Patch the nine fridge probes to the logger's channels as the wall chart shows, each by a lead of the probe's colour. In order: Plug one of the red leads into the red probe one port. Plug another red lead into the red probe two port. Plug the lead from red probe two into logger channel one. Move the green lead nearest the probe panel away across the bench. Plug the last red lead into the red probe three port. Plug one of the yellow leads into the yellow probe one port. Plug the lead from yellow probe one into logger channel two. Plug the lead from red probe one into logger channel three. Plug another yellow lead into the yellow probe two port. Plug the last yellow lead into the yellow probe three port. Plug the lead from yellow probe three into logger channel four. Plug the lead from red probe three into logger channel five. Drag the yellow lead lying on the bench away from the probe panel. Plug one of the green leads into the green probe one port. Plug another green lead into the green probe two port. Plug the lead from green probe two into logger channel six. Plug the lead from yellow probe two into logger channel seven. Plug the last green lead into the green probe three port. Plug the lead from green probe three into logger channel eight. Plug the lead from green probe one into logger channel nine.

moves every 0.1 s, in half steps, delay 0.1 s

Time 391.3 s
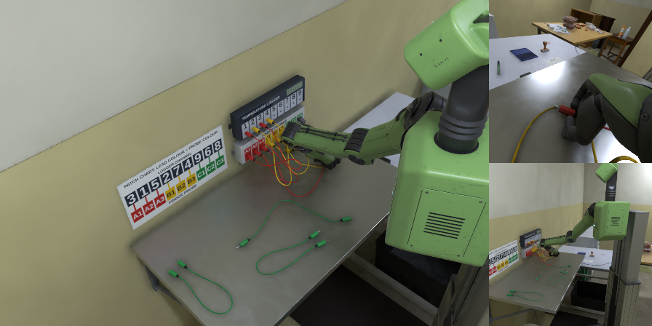C540 R557756547514593534592501461005t517532606i518561608m507544574r490540566e572690488

Rt500502500i500495500
Rt500498500i500495500
Rt500500499i500498499r500500499
Rt501506497i501494496m500500498r500501498
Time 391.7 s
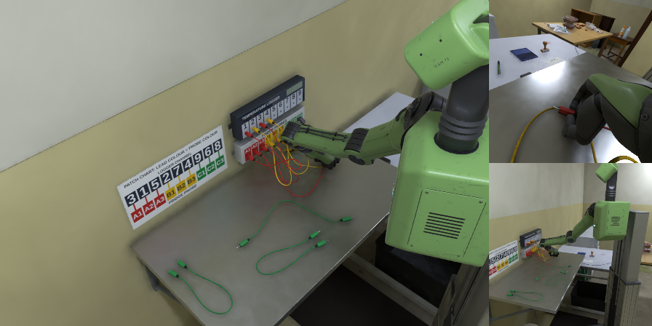C540 R557756547514593534592501461004t517532606i518557608m507544574r490540566e572690488

Rt501512495i502491494m500500497r500500497
Ri502490495m500500497r500500497
Rt501511495m500500497r500500497
Rm500500497r500500497
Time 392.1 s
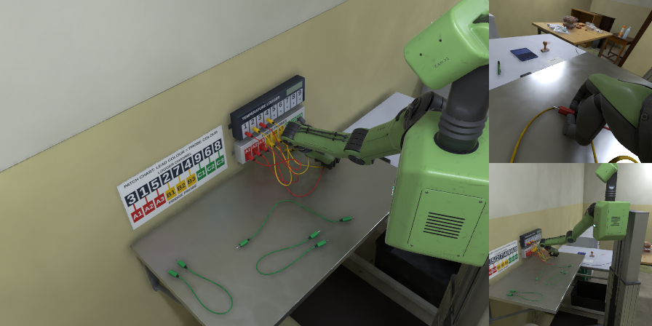C540 R557756548514593534592501461001t518534606i519557608m507544570r490540562e572690488

Rt501508497i501492496m500500497r500500497
Rt501505498i501494497m500500497r500501497
R499500499t500506497m500500497r500501497
R493498490503498500500t501510495i502490494m500500497
